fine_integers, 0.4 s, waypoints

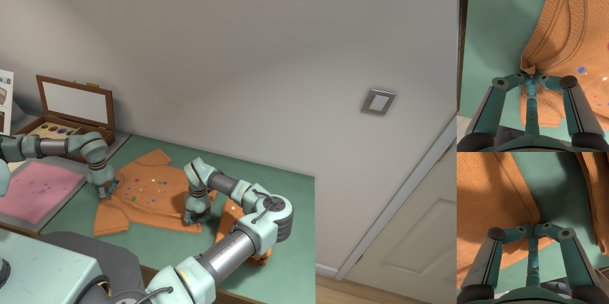R 486 -180 13, 0 0 -100, -87 -50 0, 4, tips 0 -10 143, 8 4 143, -9 6 143. L 487 185 13, 0 0 -100, 87 -50 0, 0, tips 0 9 143, 6 -6 143, -5 -5 142. Base. Camera -70 -363 819, 76 13 -63, 25 -96 10
48609,-18034,1274,-27164,15762,-22,386,0,-996,14324,840,418,14301,-858,597,14340,48719,18493,1252,27187,15682,5,45,0,907,14308,577,-612,14311,-465,-548,14244,0,0,0

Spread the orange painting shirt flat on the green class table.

48689,-17939,1579,-27195,15758,32,931,0,654,13323,-1358,-790,12599,1412,-812,12629,48817,18480,1571,27222,15675,-52,1192,0,-734,13320,-1510,851,12590,1415,854,12644,6,-5,-2
